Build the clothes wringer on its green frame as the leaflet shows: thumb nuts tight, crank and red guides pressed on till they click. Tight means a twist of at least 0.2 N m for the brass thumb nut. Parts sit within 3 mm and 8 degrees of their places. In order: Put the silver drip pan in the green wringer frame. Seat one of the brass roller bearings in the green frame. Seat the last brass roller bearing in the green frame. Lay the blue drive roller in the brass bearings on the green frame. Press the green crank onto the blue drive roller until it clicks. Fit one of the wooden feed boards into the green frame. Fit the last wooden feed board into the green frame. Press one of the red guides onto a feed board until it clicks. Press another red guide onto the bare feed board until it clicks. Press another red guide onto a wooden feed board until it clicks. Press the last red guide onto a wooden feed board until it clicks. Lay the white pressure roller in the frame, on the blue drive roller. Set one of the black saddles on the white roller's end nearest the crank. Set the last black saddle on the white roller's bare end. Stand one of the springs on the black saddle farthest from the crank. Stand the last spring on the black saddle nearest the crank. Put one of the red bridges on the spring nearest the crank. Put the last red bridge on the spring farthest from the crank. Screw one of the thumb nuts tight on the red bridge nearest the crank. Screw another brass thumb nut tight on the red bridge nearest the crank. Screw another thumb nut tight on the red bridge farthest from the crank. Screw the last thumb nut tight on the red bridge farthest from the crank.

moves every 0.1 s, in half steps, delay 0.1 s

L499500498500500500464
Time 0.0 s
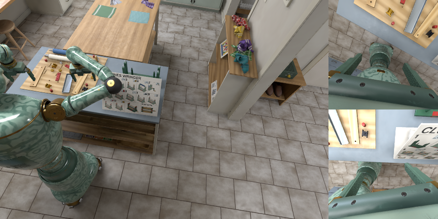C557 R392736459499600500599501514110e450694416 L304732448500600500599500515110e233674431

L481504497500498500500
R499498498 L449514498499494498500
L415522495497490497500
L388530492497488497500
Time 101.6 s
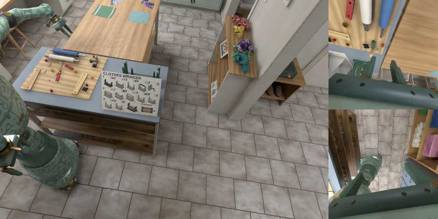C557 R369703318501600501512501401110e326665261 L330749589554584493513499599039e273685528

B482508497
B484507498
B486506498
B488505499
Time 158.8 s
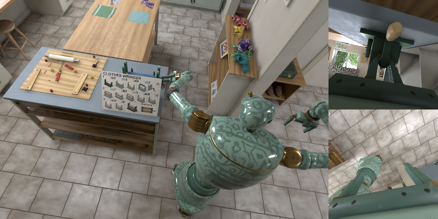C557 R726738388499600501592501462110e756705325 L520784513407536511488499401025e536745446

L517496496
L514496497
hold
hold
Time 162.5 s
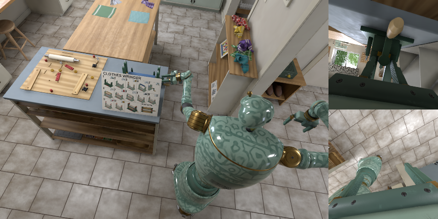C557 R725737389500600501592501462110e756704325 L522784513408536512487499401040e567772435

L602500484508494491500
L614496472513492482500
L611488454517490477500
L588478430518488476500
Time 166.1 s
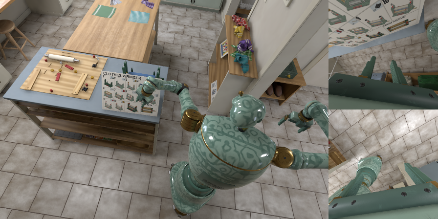C557 R716737387500600501592501461110e746704323 L483753429468595500571524433040e554742454

B499502500
L496502500 B498503499
B498504499
B498505499
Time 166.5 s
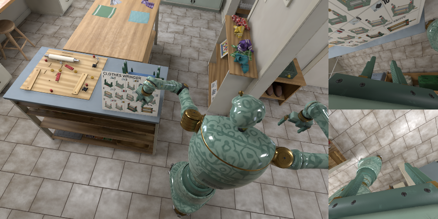C557 R715737387500600501592501460110e746704323 L482753430468595500571524433040e554742454

B498506499
B497507499
B497507499
B497508498
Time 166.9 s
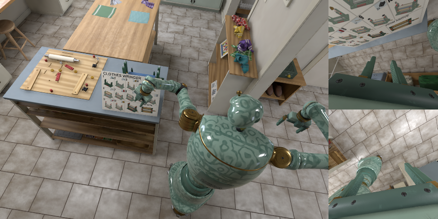C557 R713737387499600501592501460110e743704323 L480753430468595500570524433040e551742455

B496509498
B496509498
B496509498
B496510498
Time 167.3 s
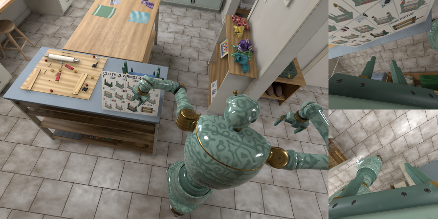C557 R709737386500600501592501460110e739704322 L476753431468595500570524433040e548742455

B495510498
B495510498
B496510498
B496510498
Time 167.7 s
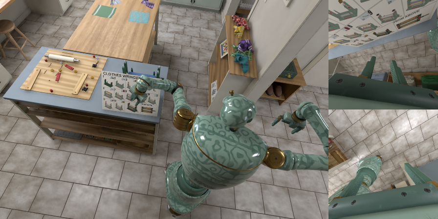C557 R704737385499600501591501459110e734704321 L472753431468595500570524432040e544742455

B496510498
B496510499
B496509499
B496508498
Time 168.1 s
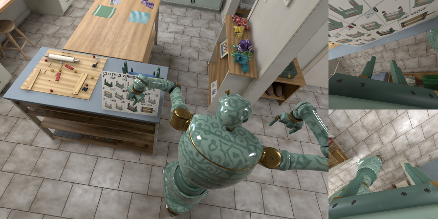C557 R700737385499600501591501459110e729704321 L468753432468595500569524432040e540742456

B496508498
B496508499
B497507499
B498506499
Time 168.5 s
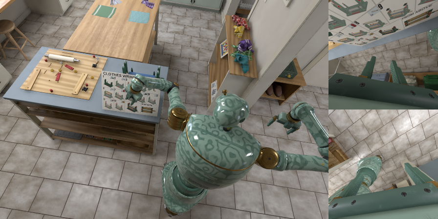C557 R697737385499600501591501458110e725704320 L465753433468595501569524432040e537742456

B498505499
B498504499
B498503499
B499502499
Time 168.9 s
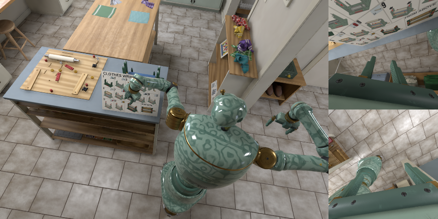C557 R694737384500600501591501458110e723704320 L463753433468595501569524431040e535742456

B500502500
hold
hold
hold
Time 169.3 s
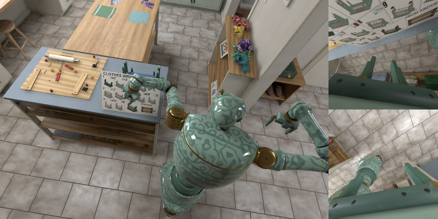C557 R694737385500600501591501458110e722704320 L462753434468595501569524431040e534742456

B499501500
hold
B499501499
B499502499
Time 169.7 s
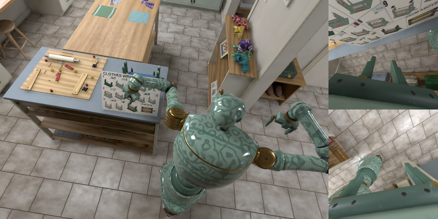C557 R694737384500600501591501458110e722704320 L462753433468595501569524431040e534742456

B499503499
B499503500
B499503500
B499503499
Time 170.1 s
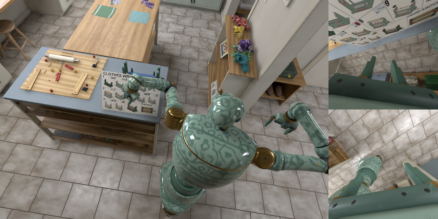C557 R692737384500600501591501458110e720704320 L461753434468595501569524431040e533742456

B498503499
B498503500
B498504500
B498504499
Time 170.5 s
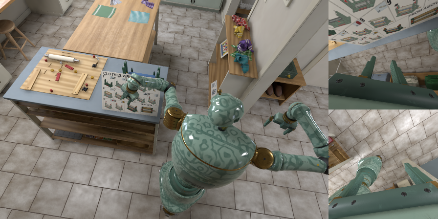C557 R691737384499600501591501458110e719704319 L460753434468595501569524431040e532742456

B498504499
B498505499
B498505499
B498505499
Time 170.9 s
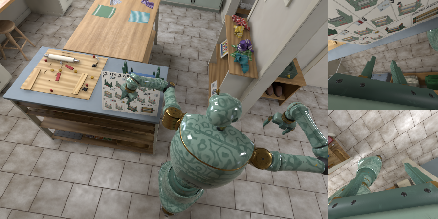C557 R689738384499600501590501457110e717704319 L458753434468595501568524431040e530742456

B498505499
B498505499
B498505499
B498505499
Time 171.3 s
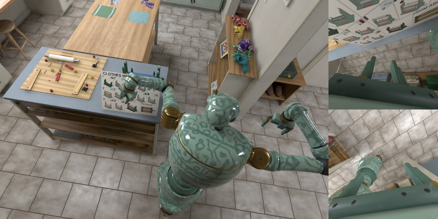C557 R687737384499600501590501457110e714704319 L456753435468595501568524431040e527742457

B498505499
B498505499
B498505499
B498505499
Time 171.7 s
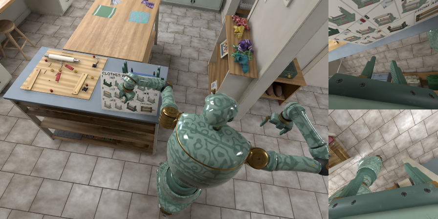C557 R685737383499600501590501457110e712704318 L454753435468595501568524431040e526742457

B497505499
B497505499
B498505499
B498505499
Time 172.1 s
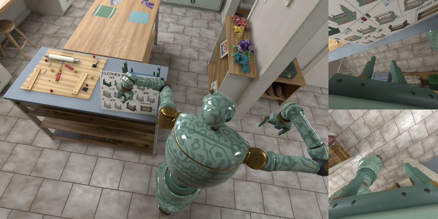C557 R682737383500600501590501457110e709704318 L451753435468595501568524430040e523742457

B498504499
B498504499
B498504500
B499504500
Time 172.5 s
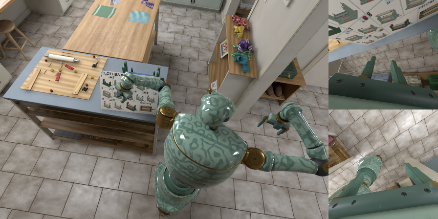C557 R681737383499600501590501456110e708704318 L450753436468595501568524430040e522742457

B499504499
B498503499
B498503499
B499503500
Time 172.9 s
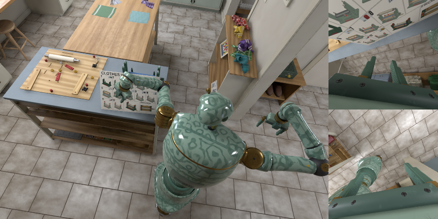C557 R679737383500600501590501456110e706704318 L448753436468595501568524430040e521742457

B499502500
B499502499
hold
B500502500
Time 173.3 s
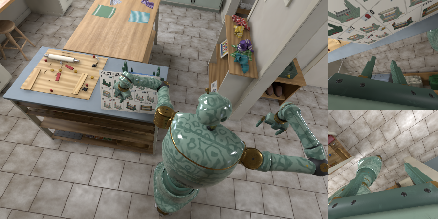C557 R678737382500600501590501456110e705704317 L448753436468595501567524430040e520742458

hold
hold
hold
B499501500
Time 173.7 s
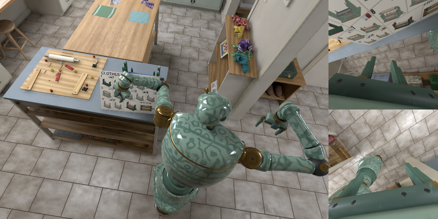C557 R678737383500600501590501456110e704704318 L447753437468595501567524430040e519742458

hold
B499501499
B499502499
B499503499
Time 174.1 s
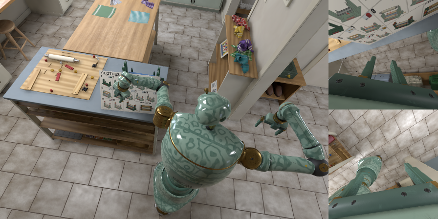C557 R677737383500600501590501456110e704704317 L447753437468595501567524430040e519742458

B498504499
B498505499
B497506499
B497507499
